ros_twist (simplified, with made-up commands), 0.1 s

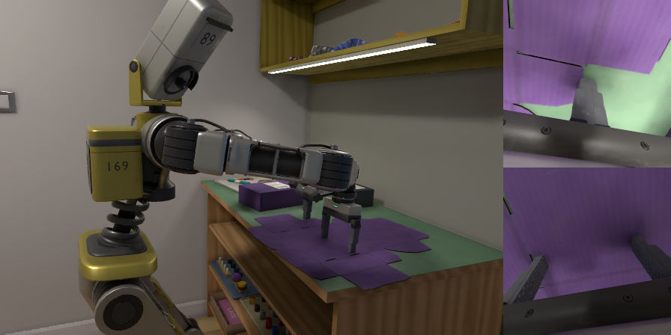R 520 -148 15, -7 0 -100, 0 100 0, 110. L 587 99 12, 0 4 -100, 0 100 4, 0. Base. Camera -158 -912 400, 45 88 -17, 89 -45 2

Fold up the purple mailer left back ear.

right_twist: {linear: {x: 0.000, y: 0.000, z: 0.000}, angular: {x: 0.00, y: 0.00, z: 0.00}}
right_gripper: {position: 0.110}
left_twist: {linear: {x: -0.004, y: -0.008, z: 0.050}, angular: {x: -0.20, y: -0.12, z: 0.00}}
left_gripper: {position: 0.000}
cmd_vel: {linear: {x: 0.000, y: 0.000}, angular: {z: 0.00}}
